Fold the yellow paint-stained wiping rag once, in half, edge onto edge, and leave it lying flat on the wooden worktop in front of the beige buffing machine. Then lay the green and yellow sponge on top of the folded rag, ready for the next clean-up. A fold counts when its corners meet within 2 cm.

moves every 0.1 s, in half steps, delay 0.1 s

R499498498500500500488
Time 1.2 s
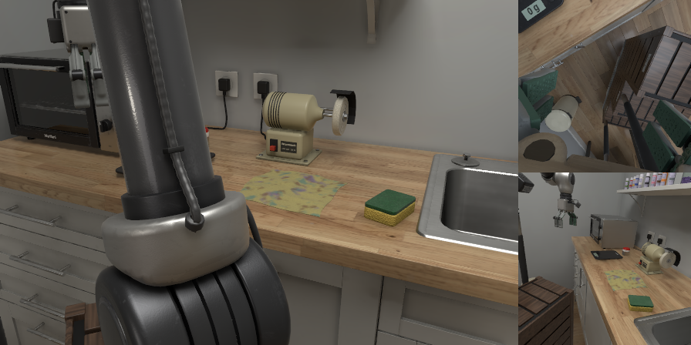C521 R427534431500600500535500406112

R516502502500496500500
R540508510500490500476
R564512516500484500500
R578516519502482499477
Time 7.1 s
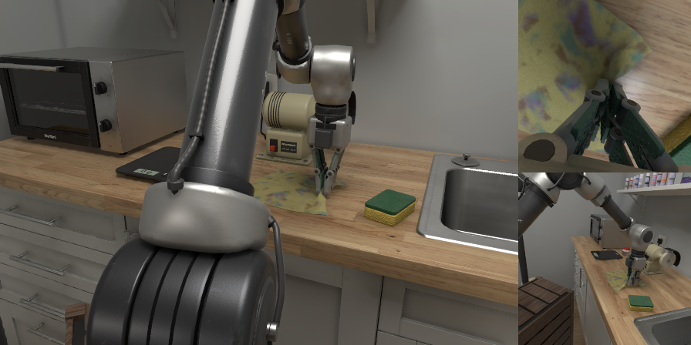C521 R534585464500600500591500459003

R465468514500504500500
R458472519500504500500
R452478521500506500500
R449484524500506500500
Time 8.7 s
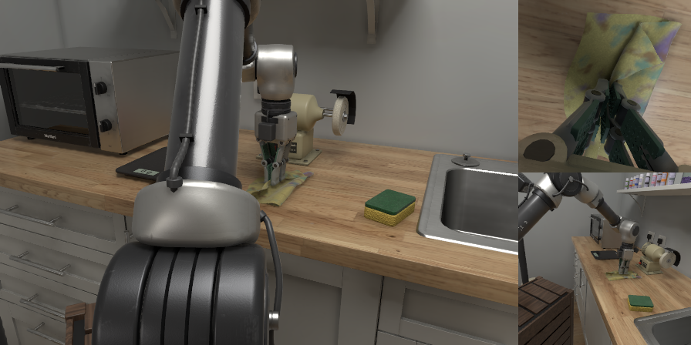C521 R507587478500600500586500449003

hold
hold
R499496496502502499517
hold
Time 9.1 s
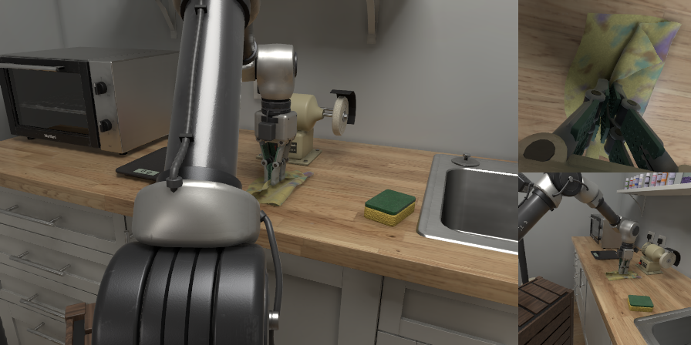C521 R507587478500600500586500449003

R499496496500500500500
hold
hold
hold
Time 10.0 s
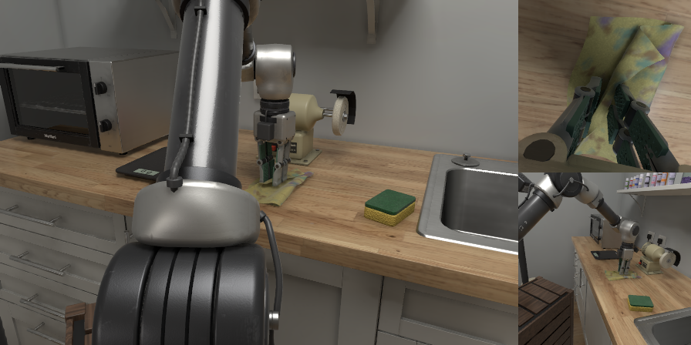C521 R506587480500600500586500449020

R476488544
R479476534500500500506
R485458521
R490444508
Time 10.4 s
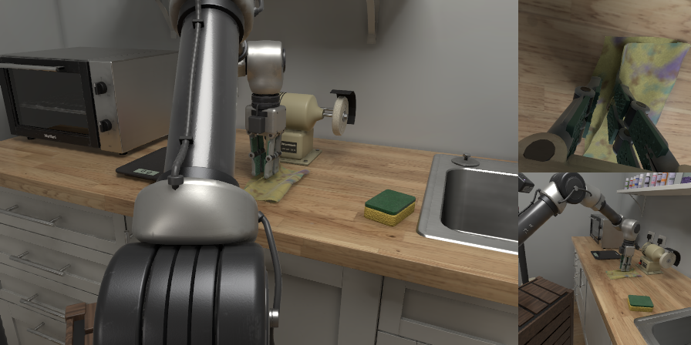C521 R501585489500600499586500449020

R496452501
R499474496
hold
hold
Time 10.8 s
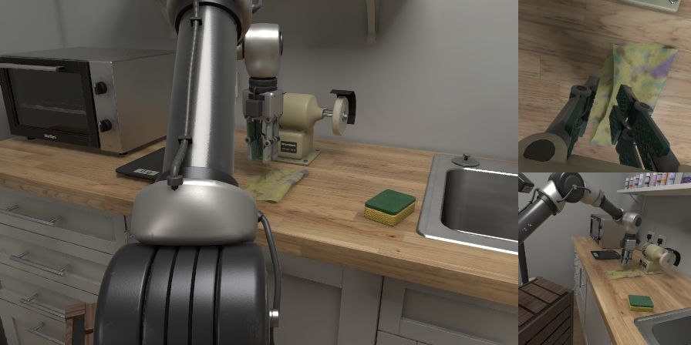C521 R500577490500600500586500449026

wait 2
R519478482502502499513
R542460464502504499526
R566458444500508500500
R579472433500510500539
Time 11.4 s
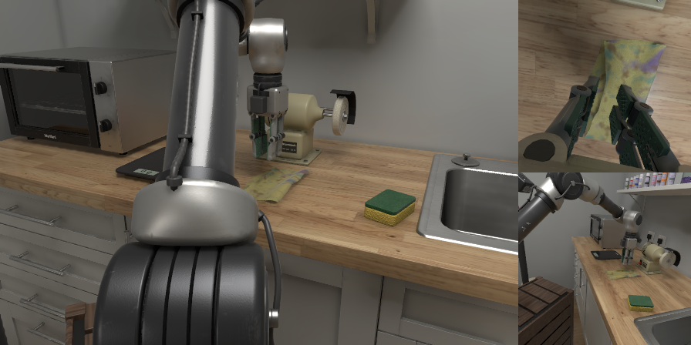C521 R504574487500600500585500448026

R590484424500510500500
R597490419500512500524
R603496417500512500500
R606498413499512498514
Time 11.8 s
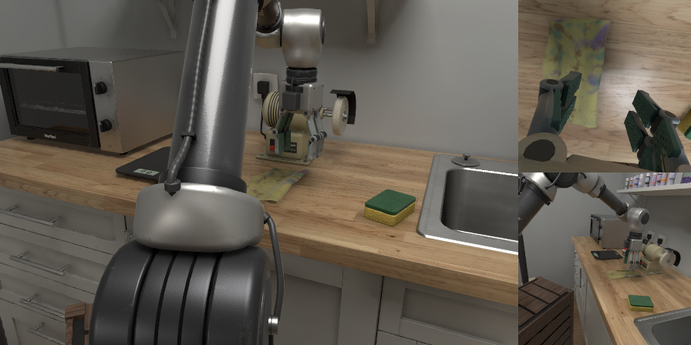C521 R522570472499600501581501441076

R604502414497512499500
R600506416497512499500
R596508422499510498500
R589512426499508498500
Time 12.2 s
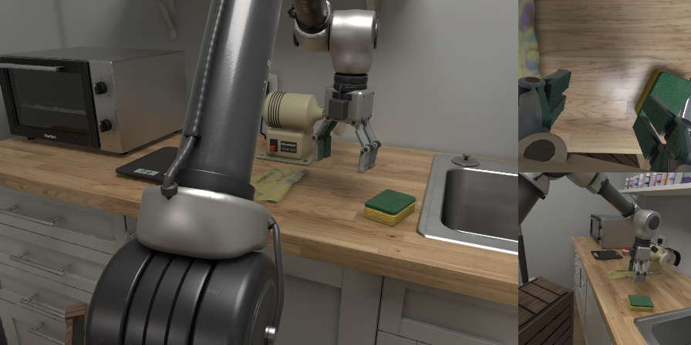C521 R544571455499600500576501435090

R576518436
R563520447
R537514468
hold
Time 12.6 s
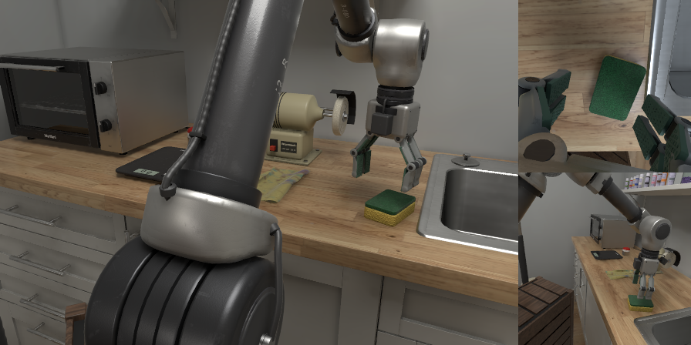C521 R560575441499600501573501432090

hold
hold
R498518501
R498540501500500500490
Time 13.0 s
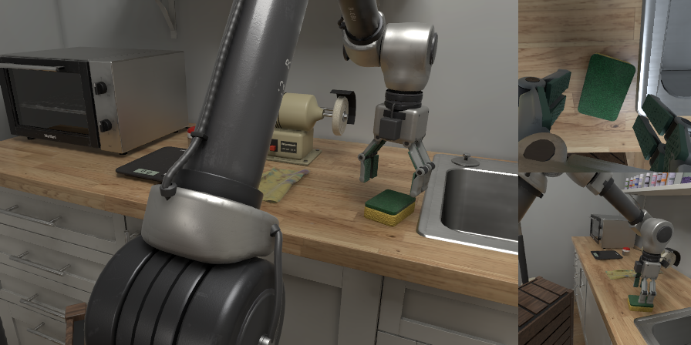C521 R562576440500600500573500432090

R499552498
R499546498
R499526498
hold
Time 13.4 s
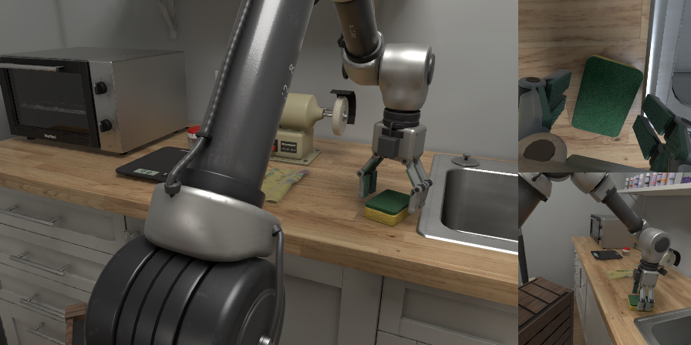C521 R562585440499600500573500432084

hold
R499496498500500500471
hold
hold
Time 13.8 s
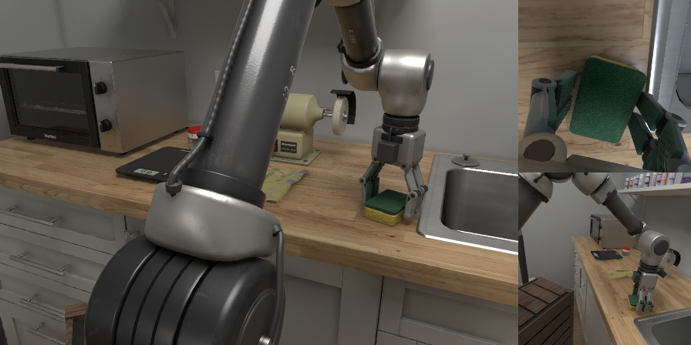C521 R562587440499600500573500432069

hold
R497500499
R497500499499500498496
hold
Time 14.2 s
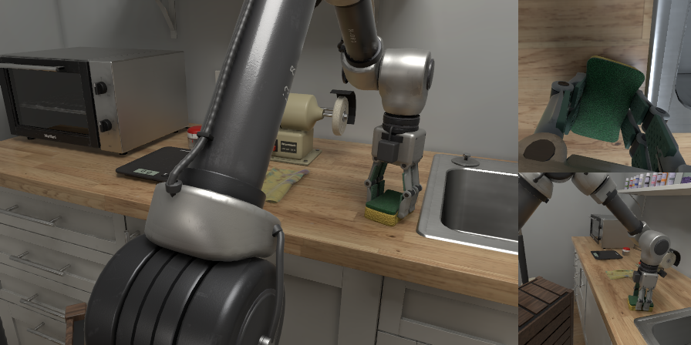C521 R562586440499600500573500432053

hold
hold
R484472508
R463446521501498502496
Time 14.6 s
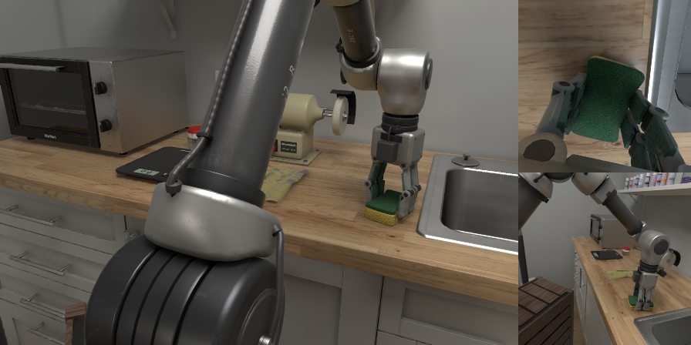C521 R562586440500600499573500432052

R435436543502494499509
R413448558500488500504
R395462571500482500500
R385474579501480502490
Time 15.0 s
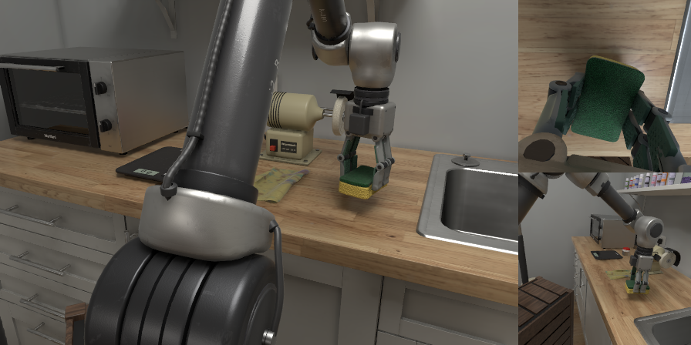C521 R548575450501600500577499437057

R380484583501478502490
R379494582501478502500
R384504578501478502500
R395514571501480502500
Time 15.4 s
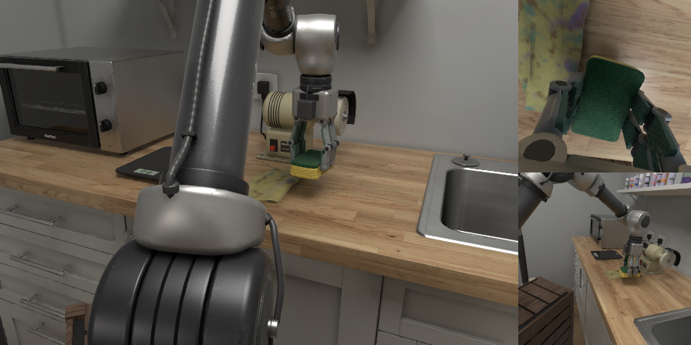C521 R524573468501600499586499449056

R416526559501484502500
R437534542503490501504
R466526522503494501510
R485508506503498501497
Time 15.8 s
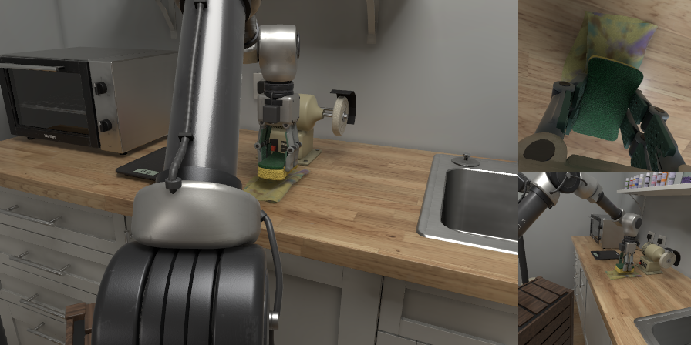C521 R508579479501600499591499458057

R499498498501500502490
hold
hold
hold
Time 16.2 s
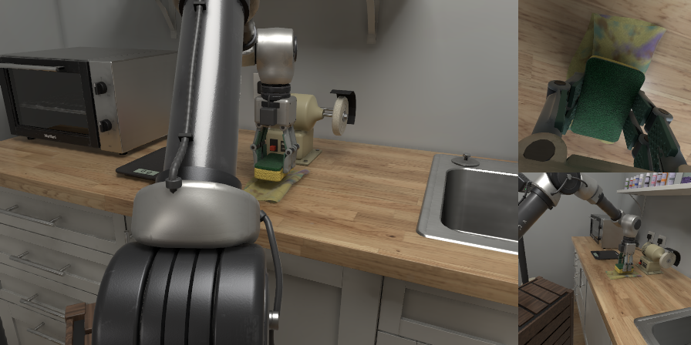C521 R507579480500600500591500459053

R499496498
hold
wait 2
R499510496
R499522496
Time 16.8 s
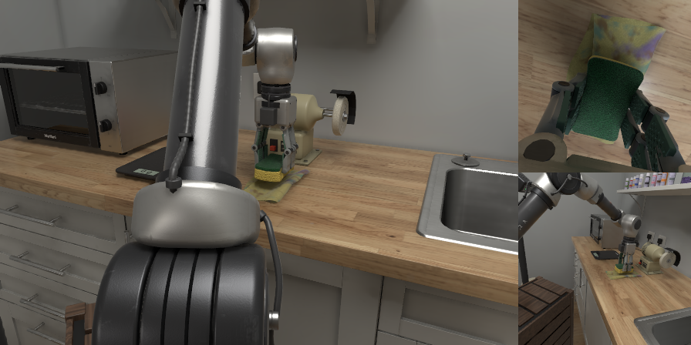C521 R507579480500600500591500458053

R499528498
R499524498
R499514498502500499500
hold
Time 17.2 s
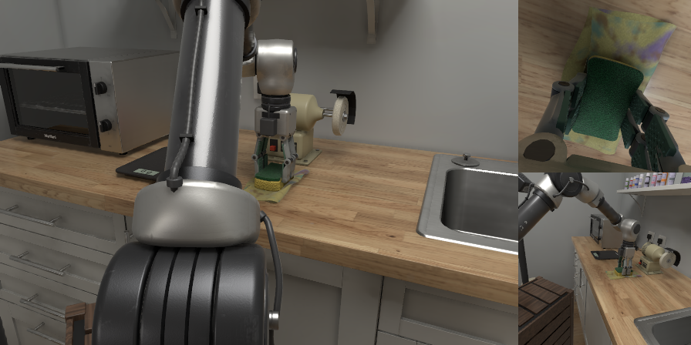C521 R507585480500600500591500459053

R499498496500500500497
hold
hold
hold
hold
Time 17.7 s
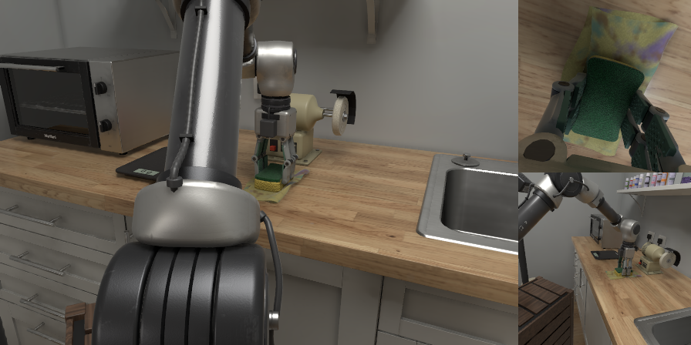C521 R507586480500600500591500459052

hold
R499498498500500500525
hold
hold
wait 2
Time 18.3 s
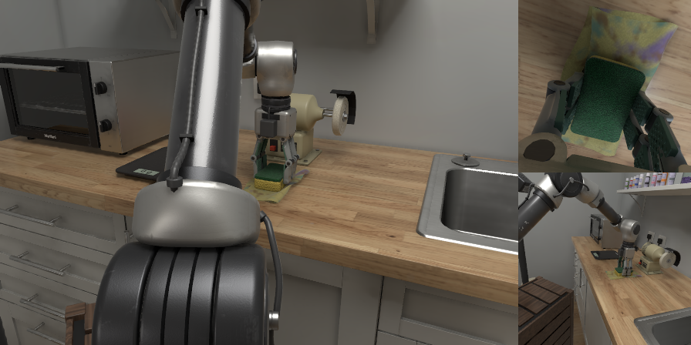C521 R507586480500600500591500459067

hold
R499482496
R499460496
R499438492
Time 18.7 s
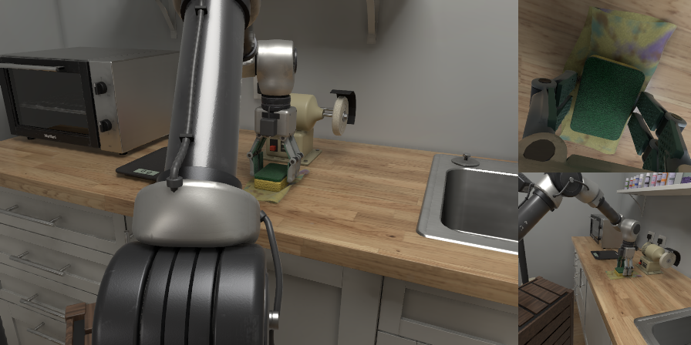C521 R507584479500600500591500459077

R497426486
R495418476502500499504
R492414464
R493420454500500500508
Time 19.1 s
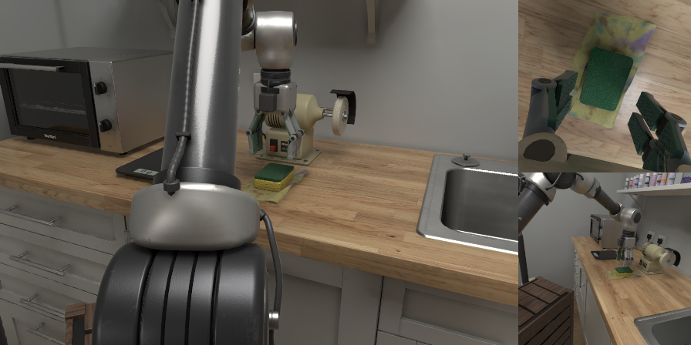C521 R507569476500600501591500459077

R492428447
R491442443498500501505
R491454445
R493472460
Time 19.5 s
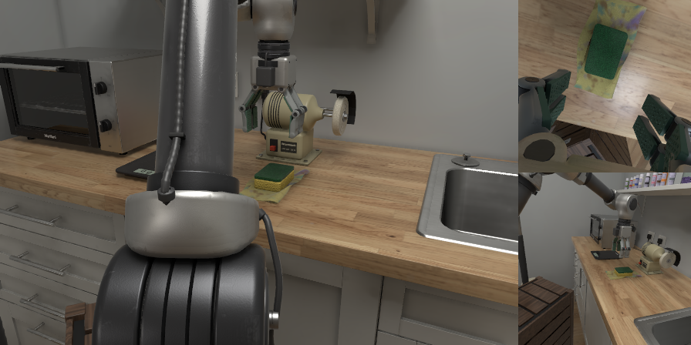C521 R505556466500600501591500458090

R496486480
hold
hold
hold
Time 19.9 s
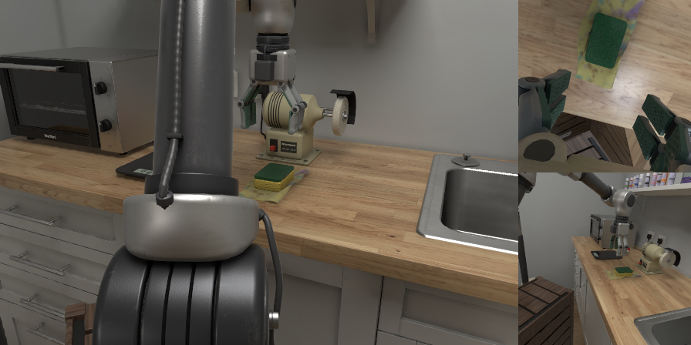C521 R505553462500600500591500458090

hold
hold
hold
hold
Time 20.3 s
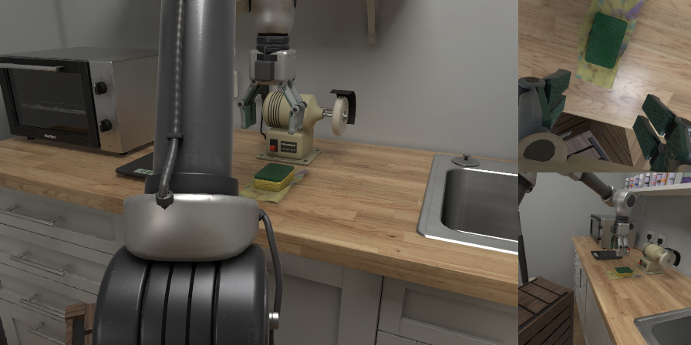C521 R505553462500600500591500458090

hold
hold
hold
hold
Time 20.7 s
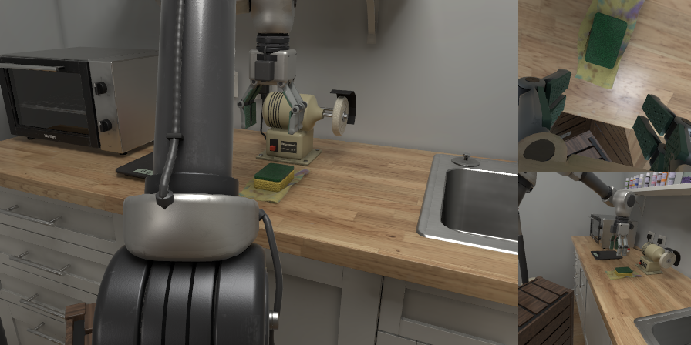C521 R505553462500600500591500458090

done
